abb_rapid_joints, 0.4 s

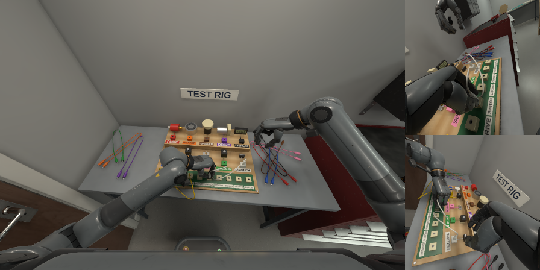R joints 7 57 2 124 87 -82 -12, 470 -248 204, -16 12 -98, 62 78 0, 20, tips 17 29 123, 25 65 125, 6 66 124, -13 41 66. L joints 9 34 -46 124 42 -57 0, 403 -30 55, -10 -24 -97, -51 84 -15, 4, tips 16 -36 123, 24 -58 126, 6 -56 124, -13 -42 59. Torso joints 749. Base. Head 0 49. Camera 128 0 641, 66 0 -75, 0 -100 0
T_ROB_R: MoveAbsJ [7.1,56.7,1.7,123.7,86.7,-82.3,-12.5], vmax, fine, tool0;
T_ROB_R: g_MoveTo 20.0;
T_ROB_R: Set_thumb [17.2,29.1,122.6];
T_ROB_R: Set_index [25.2,65.5,124.6];
T_ROB_R: Set_middle [5.6,65.7,123.7];
T_ROB_R: Set_ring [-13.1,40.5,66.0];
T_ROB_L: MoveAbsJ [9.2,33.5,-45.9,123.7,42.1,-56.6,0.4], vmax, fine, tool0;
T_ROB_L: g_MoveTo 4.3;
T_ROB_L: Set_thumb [16.3,-35.9,122.9];
T_ROB_L: Set_index [24.4,-57.7,125.6];
T_ROB_L: Set_middle [5.6,-55.8,124.2];
T_ROB_L: Set_ring [-13.4,-41.6,58.5];
Set_torso [749.1];
Set_base [0.0,0.0,0.0];
Set_head [0.0,48.6];

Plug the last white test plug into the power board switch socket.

T_ROB_R: MoveAbsJ [2.5,58.3,6.1,117.6,89.5,-84.0,-27.5], vmax, fine, tool0;
T_ROB_R: g_MoveTo 21.0;
T_ROB_R: Set_thumb [17.2,28.0,123.3];
T_ROB_R: Set_index [25.1,66.0,124.3];
T_ROB_R: Set_middle [5.6,65.6,124.4];
T_ROB_R: Set_ring [-13.2,40.5,66.5];
T_ROB_L: MoveAbsJ [10.5,33.7,-44.7,124.6,43.4,-58.1,1.2], vmax, fine, tool0;
T_ROB_L: g_MoveTo 28.2;
T_ROB_L: Set_thumb [17.1,-24.9,123.3];
T_ROB_L: Set_index [25.4,-69.7,124.6];
T_ROB_L: Set_middle [5.6,-69.8,124.2];
T_ROB_L: Set_ring [-13.3,-40.7,67.1];
